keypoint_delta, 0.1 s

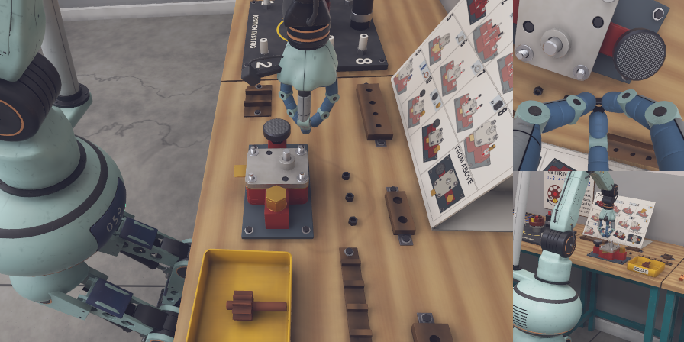R 57 431 525, 2 100 1, 20 -1 98, 8, tips 0 -12 146, 11 6 146, -11 6 146. Base. Camera 1359, -5 72 69, 100 7 0

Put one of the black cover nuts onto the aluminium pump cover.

R453500490498500508498500492t500508496i490494494m511494494 B500500500
